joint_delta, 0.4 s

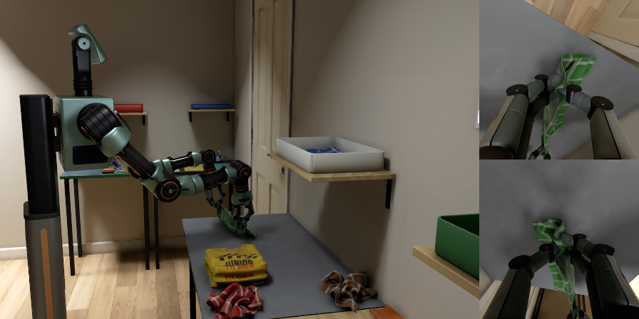R joints 37 -9 63 2 -90 -168, 641 -126 842, 16 17 -97, -98 14 -14, 0, tips 0 -4 146, 12 9 146, -12 5 147. L joints 37 -7 63 4 -91 -169, 640 142 842, 16 -17 -97, 98 14 13, 0, tips 0 7 145, 12 -5 145, -12 -3 147. Torso joints 731. Base. Camera -137 -1629 1413, 44 88 -18, 89 -45 1

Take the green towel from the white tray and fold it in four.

R410496596500510495500t500526484i500481491m500479488 L407500598510513499500t500477486i500517491m500521489 B500500500
